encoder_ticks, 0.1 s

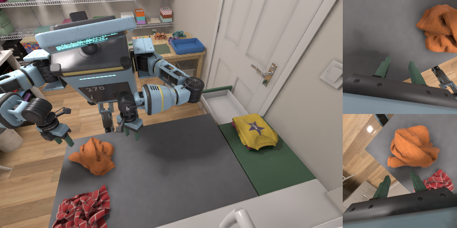R joints 126 48 -93 127 -85 89 -74, 401 -182 932, 1 0 -100, 44 90 0, 53. L joints 112 38 -82 124 84 -92 44, 417 119 912, 7 -7 -100, -65 -76 1, 49. Torso joints 384. Base. Camera 906 203 1553, -67 15 -73, 22 97 0
3480,2590,987,3493,1077,3057,1202,53,3321,2483,1118,3457,3007,999,2553,49,384,0,0,2048

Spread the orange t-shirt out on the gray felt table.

3476,2603,974,3498,1062,3044,1284,53,3323,2483,1112,3456,3006,1004,2553,49,386,0,0,2048
